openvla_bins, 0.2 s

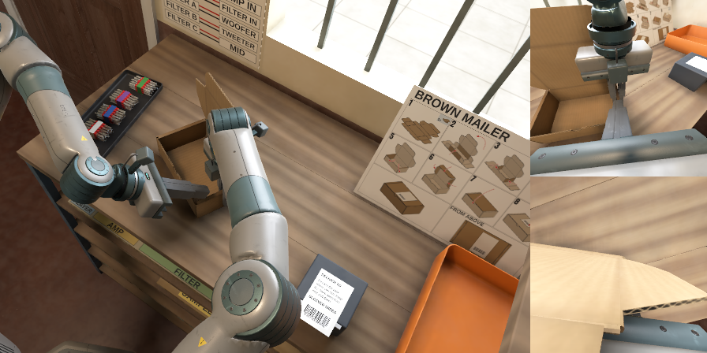R -93 49 986, -10 54 84, 52 74 -42, 8. L -139 34 914, 65 12 75, 46 73 -51, 0. Base. Camera 888, 10 -55 -83

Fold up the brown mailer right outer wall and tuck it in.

128 128 128 128 128 128 13 128 128 128 128 128 128 0 128 128 128
